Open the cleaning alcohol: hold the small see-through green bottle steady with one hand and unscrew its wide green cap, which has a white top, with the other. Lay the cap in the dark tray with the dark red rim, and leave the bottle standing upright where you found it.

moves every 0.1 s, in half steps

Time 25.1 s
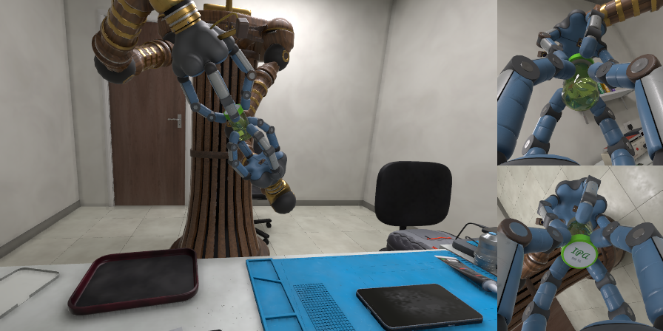C511 R490496383546578543416554491037t500471678i528503678m496529678r471497678e398464434 L497507389454423455443486581034t500527678i525505678m506473678r472495678e488510503

R499496503469444470500e505492497 Lt500483491i474491485m490525486r526510486
R501496502465442467500 Li474488485m487525485r526513485
R499496503465444467500i475491486m508474486r528510485
R499496503471450473500 Li475487485m486525485r527514485
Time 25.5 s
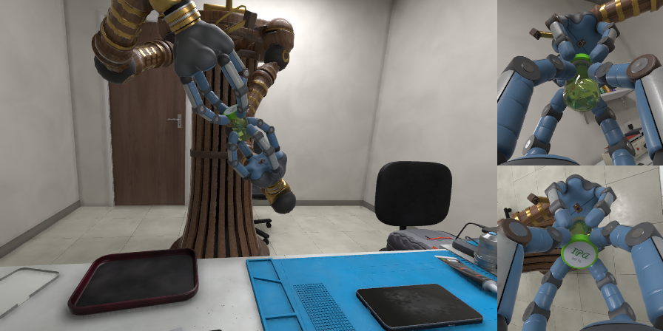C511 R490495382545578544439563452038t500471678i528502678m498529678r471499678e397464434 L497507389454423455443487581033t500527678i524504678m504474678r471496678e487510503

R502496503477462479500i474495485m502474486r527506485 Lt500485493i480491489m493522488r526509487
R504496502487478487500i472498485m498474486r525503486 Lt500484492i481493489m498524487r530506485
Ri472500484m495474486r524501486 Lt500483491i481495489m500525486r532504483
hold
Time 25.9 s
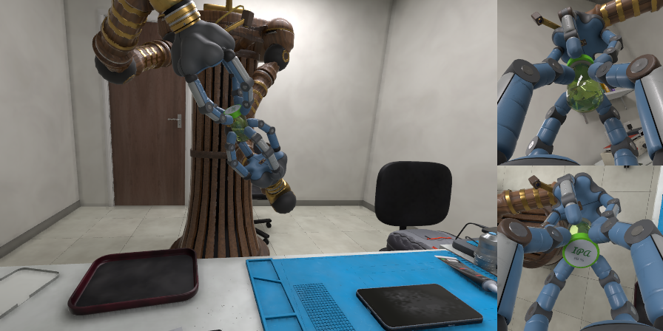C511 R490495382545578544461561431038t500471678i530498679m504529678r473503678e398464434 L498507389454424455443486581034t500527678i522500677m496474678r467501680e487510503

Ri471500484r524500487
Lt500503498i505500500m500499498r507501496
Lt500510501m500495500r495500500
Ri471501484m495474486r524500487 Lt500517505i508500502r495500499
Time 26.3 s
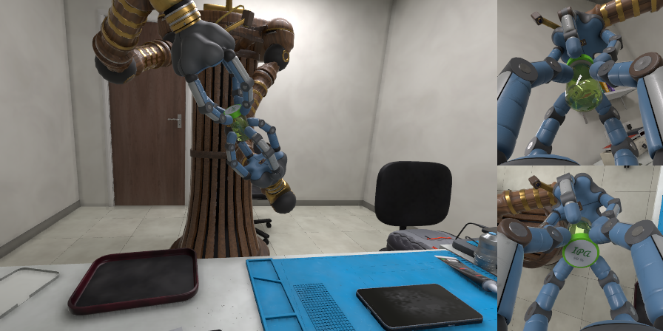C511 R490495382545578544461561431038t500471678i530499679m502529678r473501678e398464434 L497507389454424455443486581039t500531677i526500677m497471677r468502679e487510503

Lt500517505i511500504m498495499r495500499
Lt500518504i511500504m499495499r494500500
Lt500518502i511500503m501495499r493499500
Lt500518502i512500503m503494500r493499500
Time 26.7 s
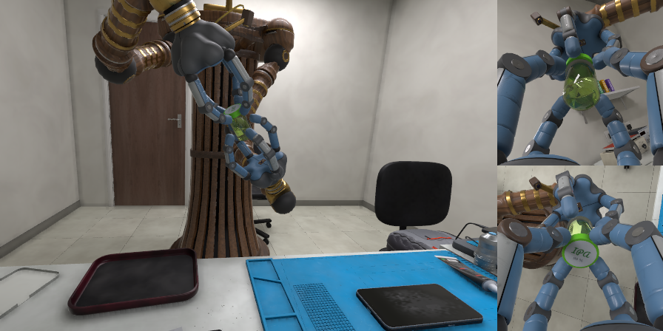C511 R490495382545578544461561431038t500471678i529500679m501529678r472500678e398464434 L497507389454424455443486581068t500554683i537500681m496466676r460502679e487510503

Lt500518501i512500503m503492501r494499500
Lt500518500i512500503m503492502r493499500
Lt500518499i512500502m502491502r493499500
Lt500518498i512500501m501491501r493499500
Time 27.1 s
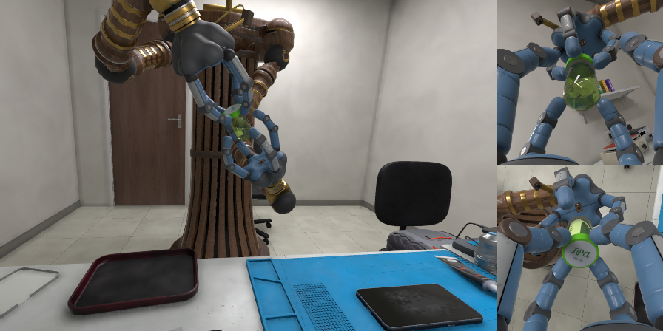C511 R490495382545578544461562432038t500471678i529500679m501529678r472500678e398464434 L497507389454424455443486581100t500577684i551499685m500457678r452500679e487510503

Lt500518497i512501501m500492500r493500500
Lt500518496i512501501m500492500
Lt500518495i512500500m500494500
R504502502498500501500 L504502502502498499500t500518494i512500500
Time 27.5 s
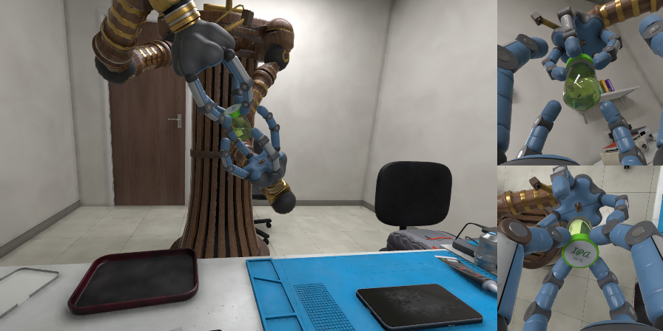C511 R490495382545578544461562432038t500471678i529500679m501529678r472500678e398464434 L497507389454424455443486581132t500599680i566500686m500448678r446500679e487510503

R506508501498500504500 L506508501504496500500t500518494i512500500
R510516501494500506500e508490495 L506518499512494500500t500517492i512500499
R514526500489500509500 L508526497519490500500t500517492i512500499
R519536497487500513500 L508536495526486500500t500516491i512500498
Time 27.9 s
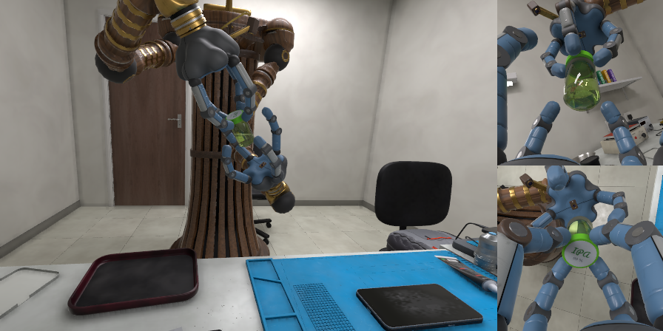C511 R492499382542581540458557429038t500471678i529500679m501529678r472500678e399464434 L499511388456428446440479577156t500622671i580500685m500446678r445500679e485511506

R525546498486500516500 L511542491532484501500i512500498
R528552496483500518500 L514548489539484502500t500508495i512500498
R531558497481500519500 L514550489542484502500t500505497i512500497
R531558497478500518500 L516550488543484501500t500504498i512500497
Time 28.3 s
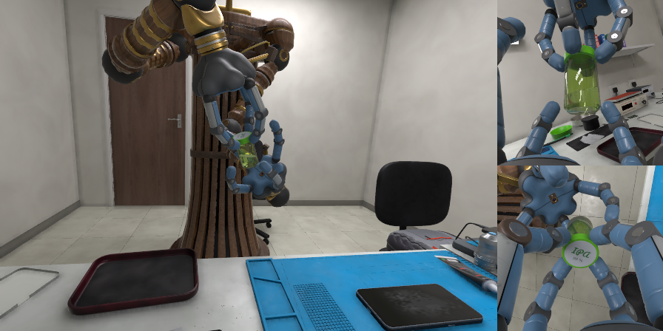C511 R497511380531590531452542423038t500471678i529500679m500529678r472500678e404464433 L502522385464446424432460561168t500633664i594500683m500446678r445500679e477512516

R531560497478500518500e531498497 L515548486544484503500t500504498i512500497
R530562495479502520500 L518546487544486503500t500504497i512500496
R533562496479500520500 L518544487546490502500t500504498i512500496
R534562498479500520500 L520542487547492504500t500504497i512500495
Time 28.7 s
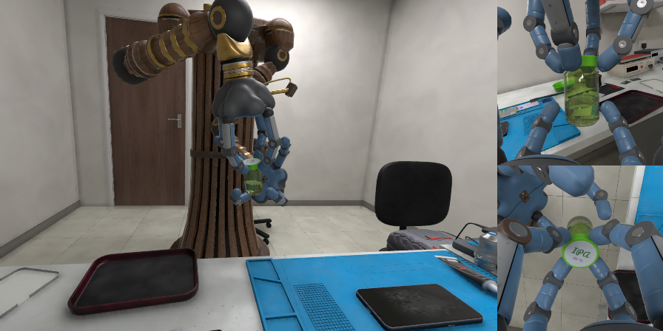C511 R502524378518597519448526419038t500471678i529500679m500529678r472500678e412464433 L505533381472470409428444541171t500636663i607500679m500446678r445500679e469509523

R532560499480500517500 L521538489544492503500i512500495e473482503
R527554497482500516500 L520534490540494503500t500504497i511500494
R522548498483500515500 L518528491534496502500t500504497i511500494
R521538499486500511500 L515522493527496502500i511500494
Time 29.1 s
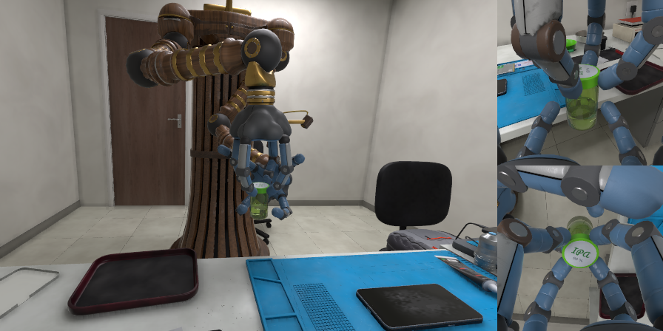C511 R509538376504600504446506416038t500471678i529500679m500529678r472500678e421466434 L510543378476502403428432516174t500640661i622500672m500446678r445500679e465506523

R514530500489500509500 L512516497523498502500t500504497i511500493
R510518501 L508508497515500502500i510500493
R507510503497500502500i471500483m497474486r525501487e513496499 L504504500510500501500t500504497i509500494
Lt500504497i508500494
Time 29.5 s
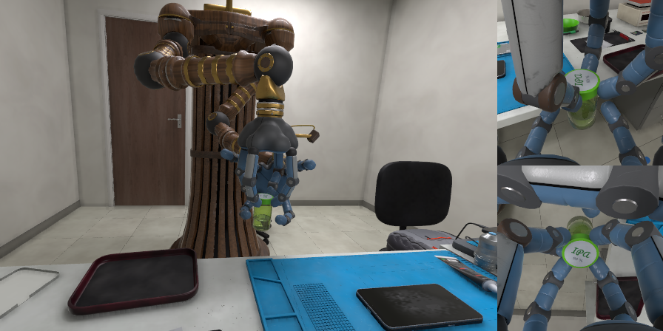C511 R511543376500600500446500416038t500471678i529500679m500529678r472500678e425466435 L512546377477513403429430508177t500642659i633500665m500446678r445500679e464505521

Lt500504497
R501496502 Lt500504497
Ri473498484m499474486r526502485 Lt500504497
Lt500504497
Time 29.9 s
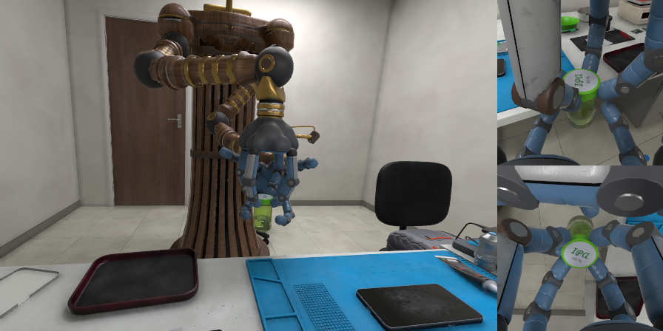C511 R511544376499600499446499416038t500471678i528501678m499529678r471499679e425466435 L511547377477514404429430507182t500647655i639500661m500446678r445500679e463505521

R499498503498500501500 Lt500504497m500505502r506500501
Lr505500502
Lt500499500
Ri473498485m500474486r527503485 Lm500505501r505500501
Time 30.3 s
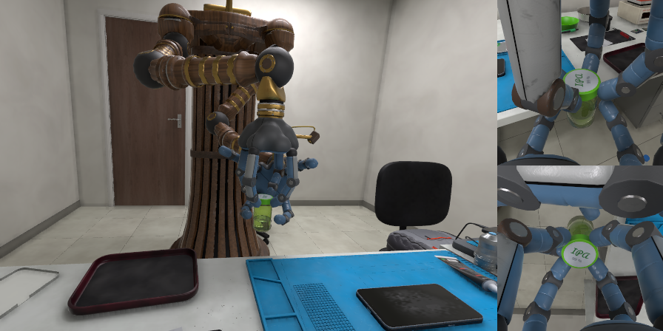C511 R511544376499600499446498416038t500471678i528501678m499529678r471499679e425466435 L511547377477514404429430507181t500651653i639500661m500450680r449500680e463505521

Lt500497502m500505501r505500501
Lt500494503m500505501r505500501
Lt500494503m500505501r505500501
Lt500495503m500505501r505500501
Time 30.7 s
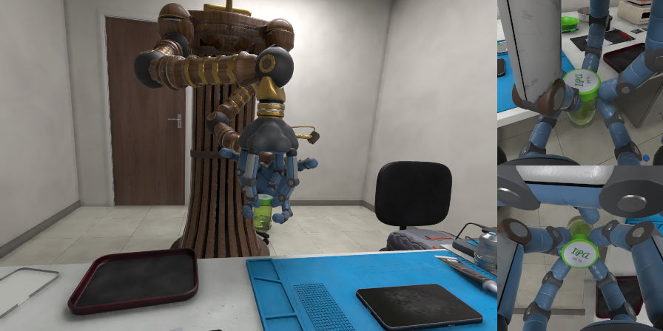C511 R511544376499600499446498416038t500471678i528501678m499529678r471500679e425466435 L511547377477514404429430507169t500644656i639500661m500455682r455500682e463505521

Lt500497502m500505501r505500501
Lm500505501r505500501
Ri473497485m500474486r527504485 Lm500505501r505500501
Lm500505501r505499501
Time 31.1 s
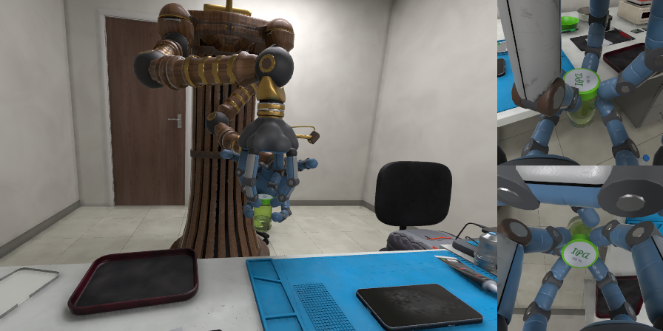C511 R511544376499600498446498416038t500471678i528501678m499529678r471500679e425466435 L511547377477514404429430507162t500641658i639500661m500459683r458500683e463505521

Lm500505501
Lr505498501
Lm499505501r505497501
Lm499507500r508498499
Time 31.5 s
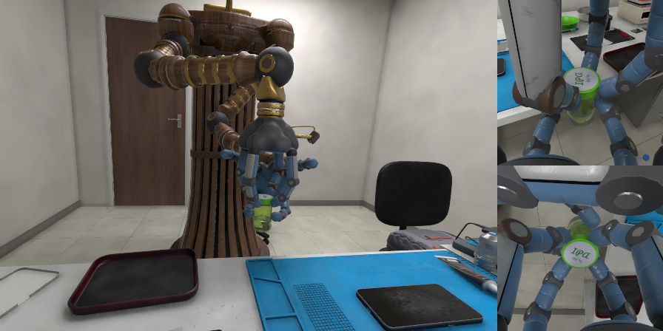C511 R511544376499600498446498416038t500471678i528500678m500529678r471500679e425466435 L512547377477514404429430506161t500641658i639500661m501461685r459501686e463505521

Lm499505500r505498500
Lm498505500
Lm496505500r505497500
Lm495505500
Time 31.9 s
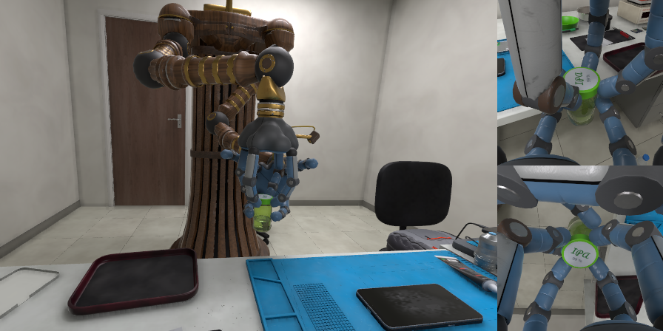C511 R511544376499600498446498416038t500471678i528500678m500529678r471500679e425466435 L512547377477514404429430506160t500641658i639500661m501462687r459501687e463505521

Lm494506500
Lm495507499
hold
hold
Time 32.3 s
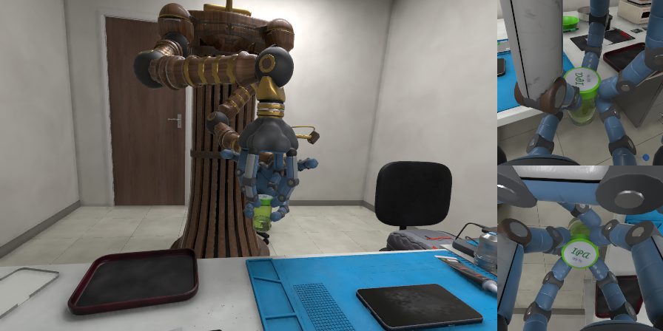C511 R511544376499600498446498416038t500471678i528500678m500529678r471501679e425466435 L512547377477514404429430506159t500641658i639500661m500462688r459501687e463505521

Ri474498486r527502485
hold
hold
R501498502502482499500t500515492i477498488m499477488r524503487
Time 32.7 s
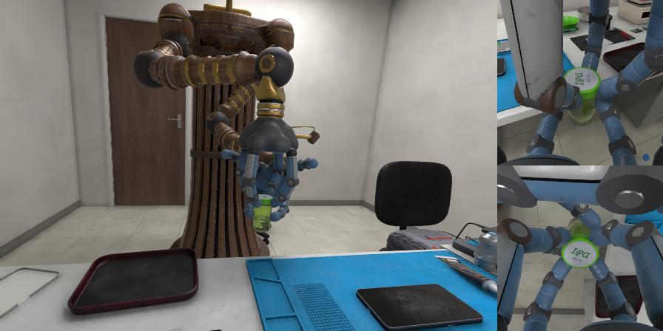C511 R511544376499600498446498416038t500471678i528500678m500529678r471500678e425466435 L512547377477514404429430506159t500641658i639500661m500462688r459501687e463505521

R500498500502460499500t500513494i479498490m499479490r522503489
R499498498501440502500t500512494i480498491m499481491r520503490
R500498496501426502500t500511495i481498491m499482492r519503491e509476492
R501498497501416502500i482498491m499483492r518503491e505468490
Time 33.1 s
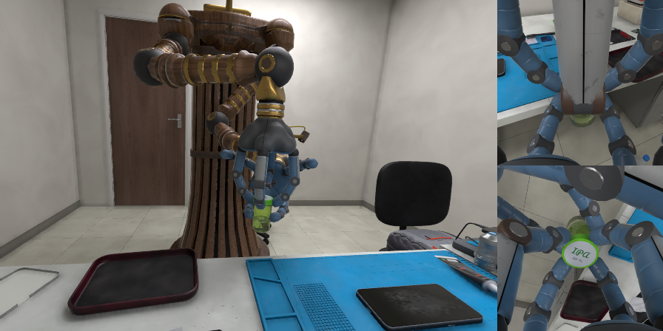C511 R511544375499600499478499403038t500471678i529500679m500529679r471500679e425463434 L511547377477514404429430506159t500641658i639500661m499462688r458501688e463504521

R500496500500410500500t500510495r517503491
R500496500500406500500i483498492m499484492r517503492
R499498503501404502500e506480494
R501498502501404502500
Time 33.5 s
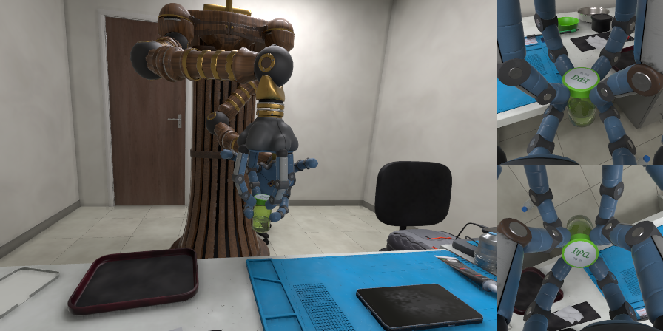C511 R511544375499600499553500415039t500471678i529500679m500529679r471500678e424459432 L511547377477514404429430507160t500641658i639500661m499462688r458501688e463504521

R501496502501404502500i484498492m499484493r516503492
R501498502501406502500t500510496
R501498502500406500500e508488495
R501498502500404500500
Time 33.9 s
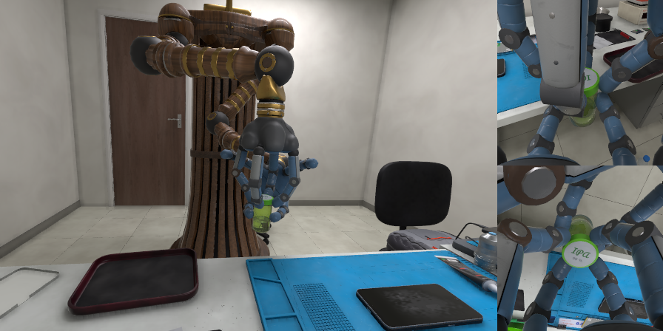C511 R511544375499600499596501472039t500471678i529500678m500529679r471500679e424456431 L512547377477514404429430506160t500641658i639500661m499462688r458501688e464504521

R500496500500404500500
R499498503501404502500e508488497
R499498503499406503500
R501496502498406501500
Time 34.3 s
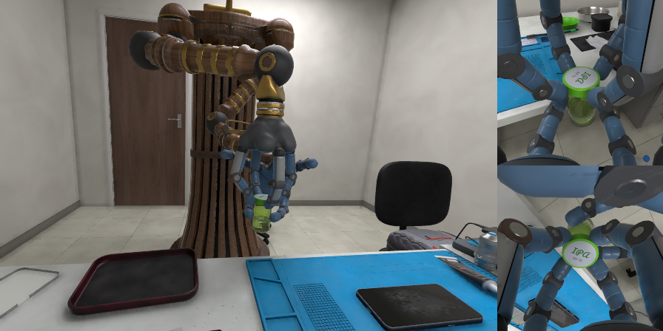C511 R511543375499600499590502543039t500471678i529500678m500529679r471500679e424454430 L511547377477514404429430507160t500641658i639500661m499462688r459501688e463504521

R501498502500404500500e508492497
R501498502501404502500
R499496503501404502500e508488497
R499498503500406500500
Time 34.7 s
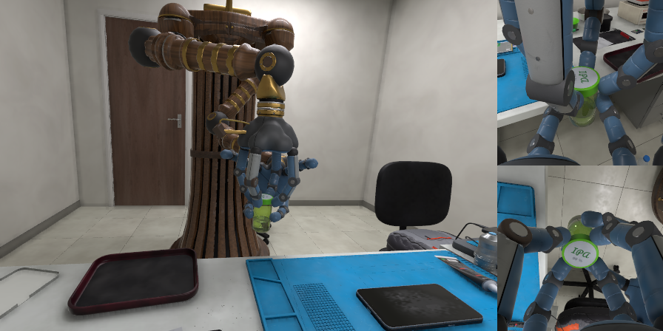C511 R511543375499600499538501592039t500471678i529500678m500529679r471500679e424451430 L512547377477514404429430507159t500641658i639500661m499462688r459501688e463504521

R500498500500406500500
R501498502501404502500e510490501
R499498503499404503500
R499496503498420501500
